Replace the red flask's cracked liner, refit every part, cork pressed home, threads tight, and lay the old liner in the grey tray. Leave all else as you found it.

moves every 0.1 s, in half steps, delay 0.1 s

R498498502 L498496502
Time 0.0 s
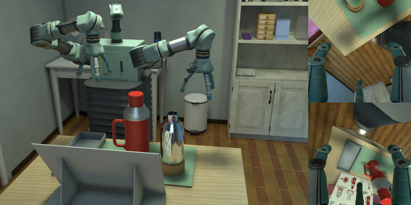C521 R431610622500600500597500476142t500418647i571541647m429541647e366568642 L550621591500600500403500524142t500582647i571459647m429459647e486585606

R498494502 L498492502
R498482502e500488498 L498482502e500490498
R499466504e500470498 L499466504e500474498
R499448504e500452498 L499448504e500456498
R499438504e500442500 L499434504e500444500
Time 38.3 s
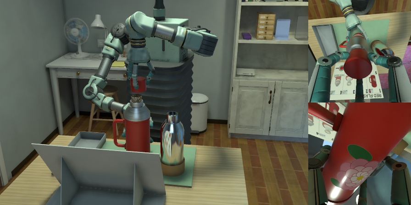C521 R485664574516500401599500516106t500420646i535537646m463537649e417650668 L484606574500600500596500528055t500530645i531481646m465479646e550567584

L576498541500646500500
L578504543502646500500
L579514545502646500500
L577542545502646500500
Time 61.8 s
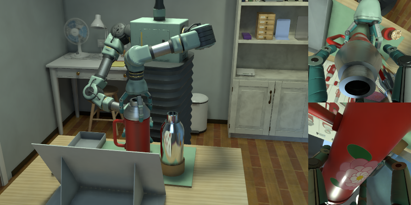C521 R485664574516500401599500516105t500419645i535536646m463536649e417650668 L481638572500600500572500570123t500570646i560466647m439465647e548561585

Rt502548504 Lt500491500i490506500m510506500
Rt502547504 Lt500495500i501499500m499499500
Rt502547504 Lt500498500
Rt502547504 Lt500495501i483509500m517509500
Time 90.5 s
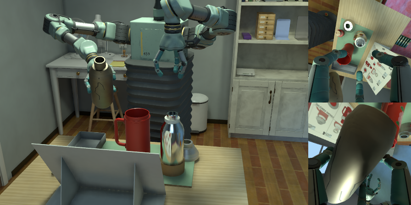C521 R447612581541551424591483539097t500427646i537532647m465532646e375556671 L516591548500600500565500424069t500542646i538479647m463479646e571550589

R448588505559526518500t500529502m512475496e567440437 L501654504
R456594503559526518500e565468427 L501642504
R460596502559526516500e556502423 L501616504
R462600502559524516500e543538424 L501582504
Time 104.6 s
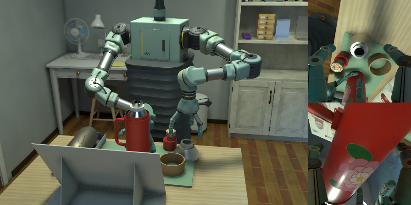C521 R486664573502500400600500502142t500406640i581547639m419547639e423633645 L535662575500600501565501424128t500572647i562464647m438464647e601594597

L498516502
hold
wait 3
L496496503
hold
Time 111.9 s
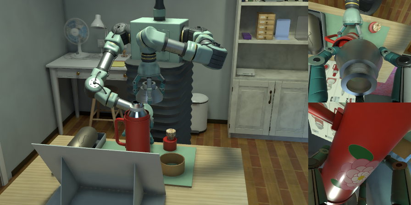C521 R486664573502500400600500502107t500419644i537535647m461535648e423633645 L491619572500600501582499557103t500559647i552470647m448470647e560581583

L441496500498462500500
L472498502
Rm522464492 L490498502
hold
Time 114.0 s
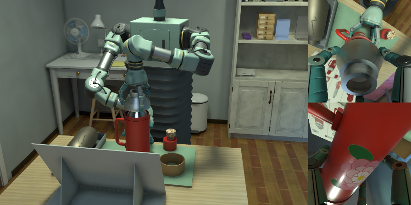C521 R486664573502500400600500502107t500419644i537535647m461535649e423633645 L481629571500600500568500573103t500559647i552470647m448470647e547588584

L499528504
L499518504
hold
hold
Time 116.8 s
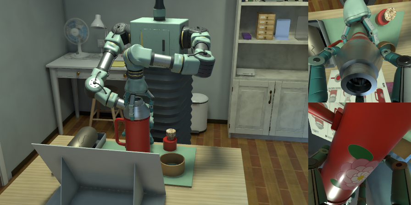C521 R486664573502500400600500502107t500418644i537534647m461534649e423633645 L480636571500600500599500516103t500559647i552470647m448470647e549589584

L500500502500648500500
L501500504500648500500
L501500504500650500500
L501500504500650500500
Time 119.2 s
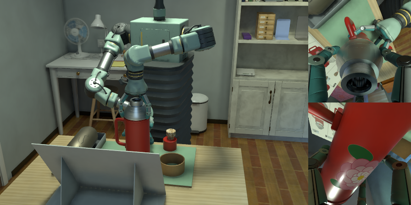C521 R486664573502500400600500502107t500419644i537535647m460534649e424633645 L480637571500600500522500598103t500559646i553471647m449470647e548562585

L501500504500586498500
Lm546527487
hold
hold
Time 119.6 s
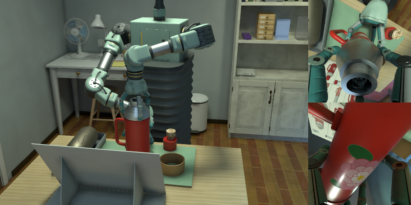C521 R486664573502500400600500502107t500419644i537535647m460534649e423633645 L480637571500600500572500570103t500559646i553471647m448471647e547560585

L501500504500500500500
hold
Lt500481500i474515498m525514498
L501498504t500499500i500500501m500500501
Lt500501500i501499500m499499500
Lt500503500i502499500m498499500
L501498504500478500500t500504500i502499500m498499500
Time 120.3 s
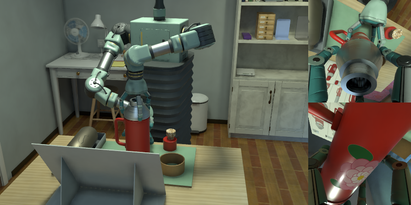C521 R486664573502500400600500502107t500418644i537535647m460534649e423633645 L480637571500600500572500569107t500561646i555469647m446469647e548560585

L501498504500442500500t500509500i506497500m494497500
L501496504500402500500t500509500i509494500m492495500
L500496502500372500500t500506500i506495500m495497500
L498496502500358500500t500502500i501498500
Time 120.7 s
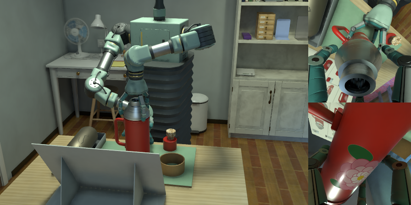C521 R486664573502500400600500502107t500418644i537534647m460534649e423633645 L481637571500600500558500581117t500567647i559467647m443467647e548561585

L499498504500352500500t500499500i498501500
L499498504500350500500t500499500e499526496
L501498504500350500500
L501498504500350500500
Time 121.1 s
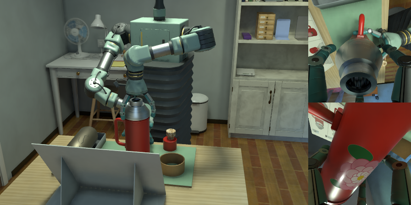C521 R486664573502500400600500502107t500418644i537534647m460534649e423633645 L481637571500600500471500596125t500570647i561465647m439465647e548564585

L500496502500350500500
L498496502500350500500
L499498504500350500500
L499498504500350500500
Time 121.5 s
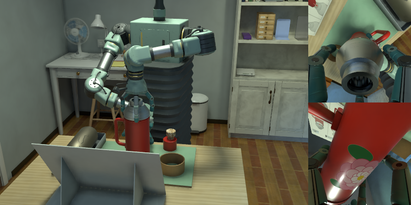C521 R486664573502500400600500502107t500418644i537534647m460534649e423633645 L481637571500600500408500539124t500570647i561465647m439465647e549567584

L501498504500350498500e497534496
L500498502500350498500
L500498502500350498500
L498498502498350500500
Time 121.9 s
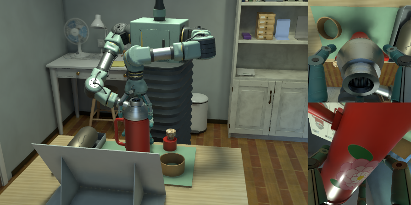C521 R486664573502500400600500502107t500418644i537534647m460534649e423633645 L481637571500600501411500454124t500570647i561465647m439465647e550572584

L498498502498350500500
L499498504500350500500
L500498502500350500500
L500498502500350500500
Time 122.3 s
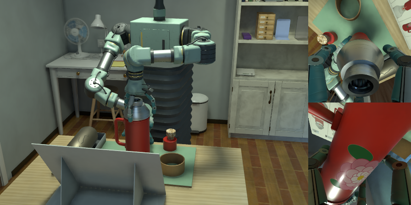C521 R486664573502500400600500502107t500418644i537534647m460534649e423633645 L480637571500600500478500402124t500570647i561465647m439465647e550576583

L500496502500350500500
L501498504500350500500
L499498504500350500500
L499498504500350500500
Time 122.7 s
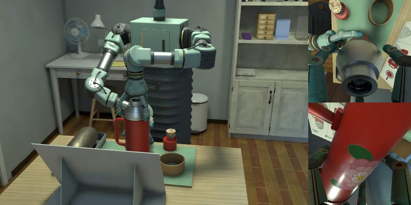C521 R486664573502500400600500502107t500418644i537534647m460534649e423633645 L481637571500600500561500421124t500570647i561465647m439465647e550581583

L499496504500350500500e491544504
L501498504500350500500
L501498504500350500500
L501498504500358500500
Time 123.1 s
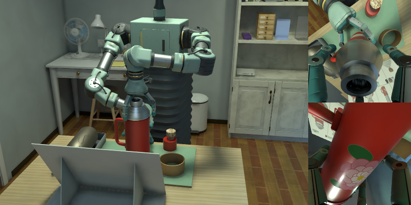C521 R486664573502500400600500502107t500418644i537534647m460534649e423633645 L480637571500600500600500496124t500570647i561465647m439465647e549588584

L500496502500376500500
L500498502500396500500e483540508
L500498502500432500500
hold
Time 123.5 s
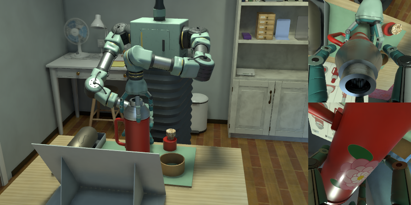C521 R486664573502500400600500502107t500418644i537534647m460534649e423633645 L481637571500600500575500566124t500570647i561465647m439465647e548594585

hold
L499496504500498500500
hold
hold
Lt500492500i494503500m506503500
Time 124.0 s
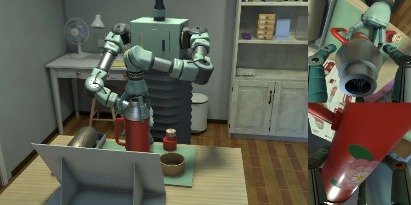C521 R486664573502500400600500502107t500418644i537534647m460534649e423633645 L480638571500600500564500577124t500570647i561465647m439465647e547597585

L500494502t500489500i490505499m509505499
Lt500490500m509505500
Lt500493500i490505500m509506500
Lt500505500i498501500m501501500
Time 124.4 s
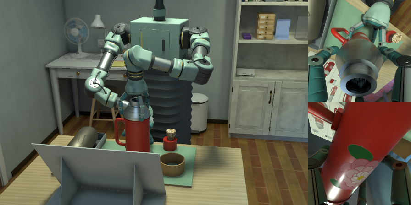C521 R486664573502500400600500502107t500418644i537534647m460534649e423633645 L480637571500600500564500577108t500561647i555469646m446469647e547596585

Lt500492501i480511500m519511500
Lt500476499i463521494m536521494
L501496504500506500500t500464496i450528487m549528486
L501496504500538500500i451527486
L501496504500578500500m548526486
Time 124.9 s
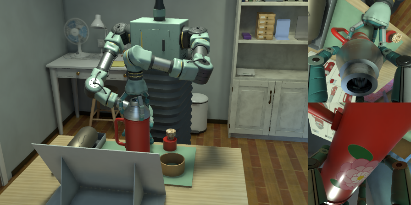C521 R486664573502500400600501502107t500418644i537534647m460534649e423633645 L480637571500600500565500576104t500560647i553470646m448471647e547596585

L503498504500616500500e503476495
L503498504500638500500e509462494
L501498504500648500500
L501498504500650500500
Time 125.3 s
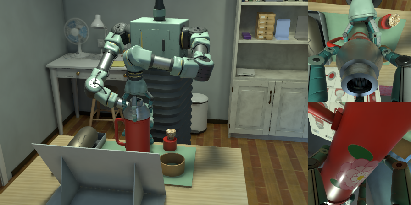C521 R486664573502500400600501502107t500419644i537534647m460534649e423633645 L480637571500600500595500531103t500560647i552470647m448471647e548592584

L501498504500652500500
L501498504500652500500
L503498504500652500500
L503498504500652500500
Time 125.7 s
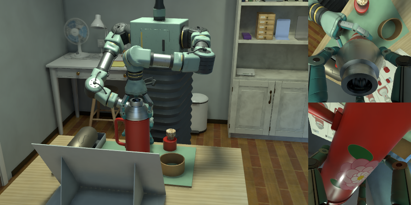C521 R486664573502500400600501502107t500418644i537534647m460534649e423633645 L480638571500600500585500448103t500560647i552470647m448472647e549585584

L503496504500652500500i453527487m549525486
L501496504500652500500
L501498504500652500500
L501498504500652500500
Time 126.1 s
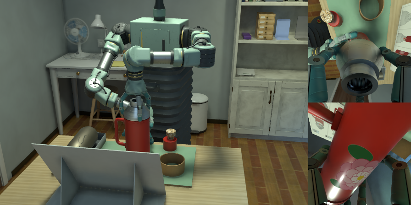C521 R486664573502500400600501502107t500418644i537534647m460534649e424633645 L480638571500600500514500401103t500560647i552471647m448472647e550579583

R499496504500496500500 L503498504500652500500m550524486
R499496504500494500500 L503498504500652500500
R499496504500492500500 L503498504500652500500
R497496505500490498500 L501498504500652500500e492482502
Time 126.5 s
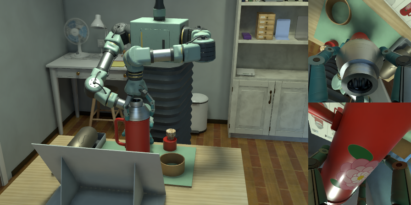C521 R486664573503500400600501503107t500418644i537535647m460534649e423633645 L480638571500600500433500425103t500560647i552471647m448472647e550573583

R497496505500490498500 L501498504500652500500
R497496505500488500500 L501498504500652500500
R497496505500488500500 L503496504500650500500
R497496505500488500500e487476488 L503498504500650500500
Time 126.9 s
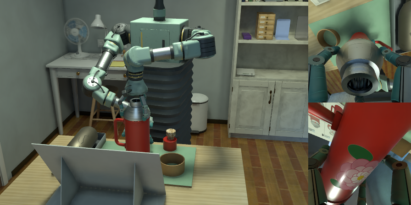C521 R486664573508500400600501508107t500418644i537534647m460534649e421631644 L480638571500600500400500504103t500560647i553471647m448472647e549570584

R497496505500490500500 L503498504500650500500
R497496505500490500500 L501498504500652500500i451525487m549524486
R497496505500490500500 L501498504500652500500
R497496505500488500500 L501496504500650500500
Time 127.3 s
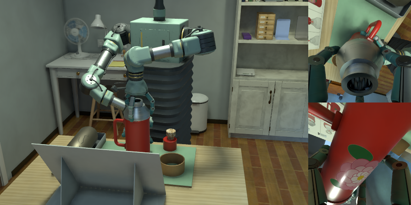C521 R486664573514500401599501514107t500418644i537535647m460534649e418628643 L480638571500600500439500579103t500560647i553471647m449471647e549566584

R496496503500488500500 L501496504498650500500
R496496503500488500500 L501496504500648500500
R496496503500490500500 L500498502500642500500
R496496503500492500500 L500498502500626500500
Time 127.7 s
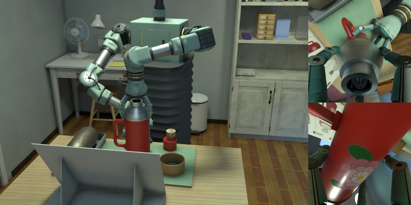C521 R486664574520500402598501520107t500419644i537534647m460534649e416625642 L480638571500600500521500598103t500560647i552470647m448471647e548563585

L501498504498588500500
R498496502500494500500 Li456533486m553517485
R499496504 L501496504500522500500i461542486m557508485
Li463546486m558505485
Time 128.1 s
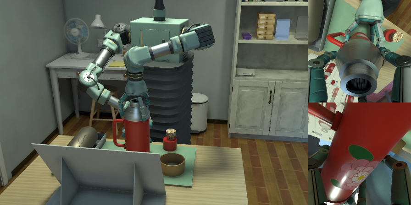C521 R485664574521500402598501521107t500418644i537534647m460534649e416625642 L480638571500600500568500573103t500558647i545459646m443482646e547561585

Li465548486m558503485
Li465548486m558502485
Lt500483500i474525497m534506496
R500496502500488498500 L503494504t500499500i498499500m499501500
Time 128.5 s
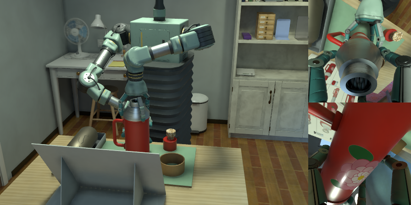C521 R485664574519500402598501519107t500418644i537534647m460534649e416625642 L480638571500600501568500573103t500559647i547460646m445481646e547561585

Lt500501500i499498500m497500500
Lt500502500i501499500m497498500
Rt500556502 L501486504498502500500t500504500i502501501m497497501
L501470504500486500500t500509500i507500501m494493501
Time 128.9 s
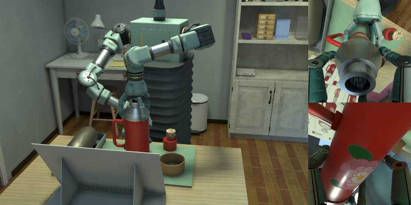C521 R485664574522500402598501522107t500418644i537534647m460534649e415624642 L480638571500600500570500571108t500561647i548456646m442482646e547561585

L501442504500454500500i510500500m496489500
L501412504500412500500t500505499i510506500m500489499
L500398502500376500500i505508500m502491499
L500400502500356500500i502507500e500462510
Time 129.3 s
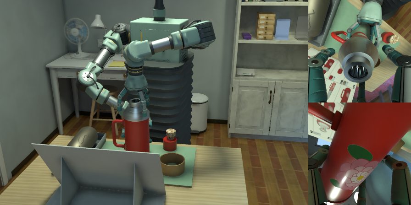C521 R485664574524500403597501524107t500418644i537534646m460534649e415624642 L481631571500600500553500584123t500569647i557458646m438471647e548557586

L501422504500350500500
Rm515464492 L503452505500348500500i500502500m500498500
L512476510500348500500
L526492517500348500500
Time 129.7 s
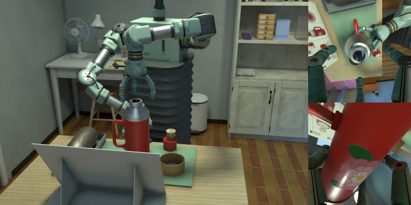C521 R485664574524500403597501524107t500418644i537534646m460534649e415623642 L480617571500600500483500598122t500569646i559465646m440467646e549551588

L541496528500348500500
L557498537500350500500
L566496543500352500500
L571498547500352500500
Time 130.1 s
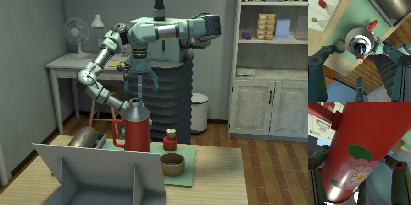C521 R485664574524500403597501524107t500418644i537534646m460534648e415623642 L486616574500600500408500539122t500569646i559465646m440465646e556552587

L573504546502350500500
L571518547502350500500
L571540547502356500500
L573576548500372498500e567578496
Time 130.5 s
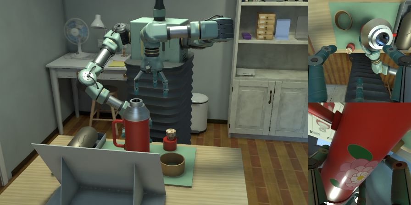C521 R485664574524500403597501524107t500418644i537534646m460534648e415623642 L497616581499600500406499465122t500569646i559465646m440465646e569555587

L573608546500398498500
L569636545500436500500
L561648540
L548650535
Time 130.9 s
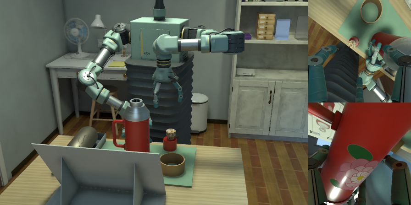C521 R485664574524500403597501524107t500418644i537534646m460534648e415623642 L509630588500600500452500413122t500569646i559465646m440465646e580569587

L532634526
L515604515
L506570507
L501536504
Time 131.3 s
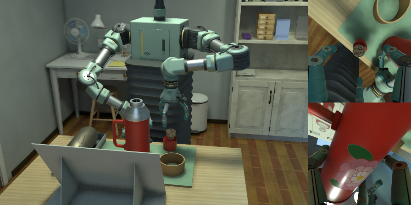C521 R485664574524500403597501524107t500418644i537534646m460534648e415623642 L517657593500600500458500409122t500569646i559465646m440465646e586585589

hold
hold
hold
L499502504t500497500i498502500m503502500
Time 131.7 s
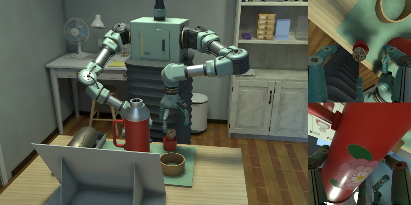C521 R485664574524500403597501524107t500418644i537534646m460534648e415623642 L517661593500600500458500409122t500569646i559465646m440465646e586588589

L499510504t500489500i490506500m510506500
L499522504t500488500i489506500m511506500
L499530504t500490500i489506500m511506500
L499536504t500495500i489506500m511506500
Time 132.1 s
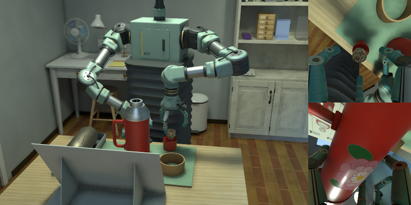C521 R485664574524500403597501524107t500418644i537534646m460534648e415623642 L517664593500600500458500409101t500559646i551471646m449471646e586589589

L499536504t500497500i489506500m511506500
L499530504t500496500i491506500m510506500
L499522504t500493500i496503500m504503500
Lt500491500i497502500m503502500
